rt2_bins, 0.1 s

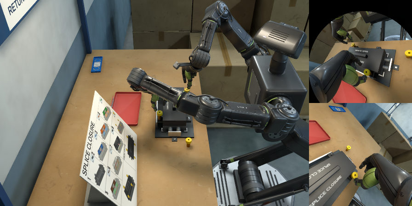R 395 -90 126, 0 0 -100, 29 -96 0, 22, tips 15 21 124, 15 72 125, 6 44 74, -10 40 66, -22 39 60. L 523 81 127, -1 0 -100, 69 73 -1, 22, tips 15 -21 124, 15 -73 125, 6 -43 74, -10 -41 66, -21 -39 60. Base. Camera 490 1133 996, 4 -78 -63, -100 -3 -2

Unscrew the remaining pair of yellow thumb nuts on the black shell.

0 128 128 128 128 128 127 199 128 128 128 128 128 128 128 128 128 128 128 128 128 128 128 128 128 128 128 128 128 197 128 128 128 128 128 128 128 128 128 128 128 128 128 128 128 128 128 128
